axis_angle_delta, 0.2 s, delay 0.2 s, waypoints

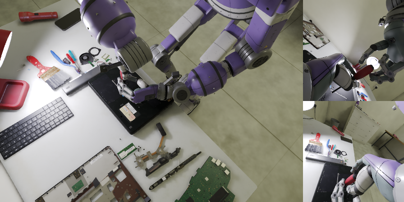R 409 -24 162, 3 2 -100, -43 -90 -3, 39, tips 15 20 125, 24 74 125, 6 74 126, -10 40 66. L 415 -26 106, 21 -98 -2, -98 -21 -5, 9, tips 16 -30 125, 21 -55 125, 4 -54 125, -10 -35 99. Base. Camera 655 340 788, -35 -30 -89, -76 65 8

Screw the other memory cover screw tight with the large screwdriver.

right rotation: 0.00 0.00 1.00 2.0; gripper: 3.7; thumb: 0.0 0.3 0.0; index: 0.0 -0.2 0.0; middle: 0.0 -0.4 0.0; ring: 0.0 0.0 0.0
left position: 0.0 0.0 0.0; rotation: -0.59 -0.35 0.73 0.1; gripper: 1.0; thumb: 0.0 0.0 0.0; index: 0.0 0.0 0.0; middle: 0.0 0.1 -0.1; ring: 0.0 0.0 0.0
base: 0.0 0.0 0.0
